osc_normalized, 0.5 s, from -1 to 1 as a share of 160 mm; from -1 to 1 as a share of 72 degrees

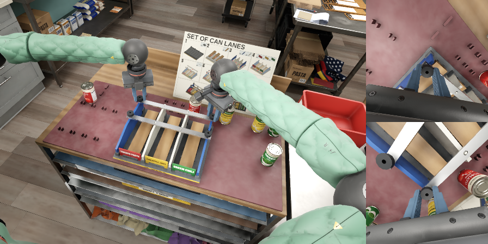R 799 -134 112, 0 0 -100, 37 93 0, 25. L 728 165 113, 0 0 -100, 68 -74 0, 25. Camera 190 -282 756, 60 27 -75, 48 -87 7

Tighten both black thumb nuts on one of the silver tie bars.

[0.000, 0.000, -0.001, -0.002, 0.000, -0.804, 0.65, 0.001, 0.003, -0.002, -0.006, -0.002, -0.794, 0.66]
